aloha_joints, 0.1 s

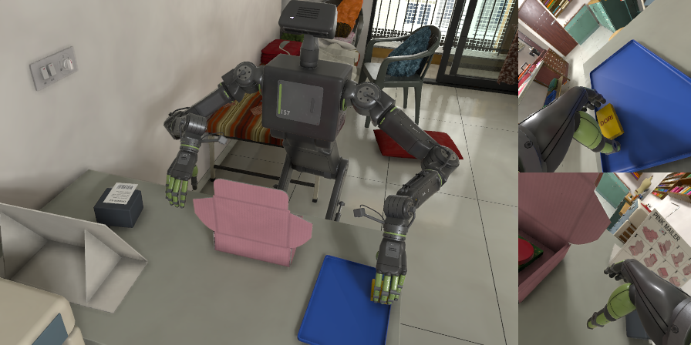R joints 39 45 -33 117 39 -85 37, 505 -218 895, 7 2 -100, 99 11 7, 94, tips 15 -8 124, 21 101 126, 4 101 126, -13 102 122, -27 99 105. L joints 38 61 -43 92 46 -56 35, 551 404 809, 5 1 -100, -99 -12 -5, 81, tips 15 1 124, 21 -95 125, 4 -95 125, -13 -96 122, -27 -93 108. Torso joints 367. Base. Camera 1437 395 1703, -78 -31 -55, -39 92 3
[0.668, 1.069, -0.743, 1.609, 0.802, -0.972, 0.603, 0.85, 0.015, 0.001, 0.124, 0.021, -0.095, 0.125, 0.004, -0.095, 0.125, -0.013, -0.096, 0.122, -0.027, -0.093, 0.108, 0.686, 0.778, -0.571, 2.047, 0.674, -1.488, 0.646, 0.98, 0.015, -0.008, 0.124, 0.021, 0.101, 0.126, 0.004, 0.101, 0.126, -0.013, 0.102, 0.122, -0.027, 0.099, 0.105, 0.367, 0.000, 0.000, 0.000]

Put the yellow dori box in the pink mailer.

[0.658, 1.061, -0.746, 1.599, 0.792, -0.958, 0.605, 0.85, 0.015, 0.001, 0.124, 0.021, -0.095, 0.125, 0.004, -0.095, 0.125, -0.013, -0.096, 0.122, -0.028, -0.096, 0.106, 0.686, 0.778, -0.571, 2.047, 0.674, -1.488, 0.647, 0.98, 0.015, -0.008, 0.124, 0.021, 0.101, 0.126, 0.004, 0.101, 0.126, -0.013, 0.102, 0.122, -0.028, 0.100, 0.105, 0.367, 0.000, 0.000, 0.000]
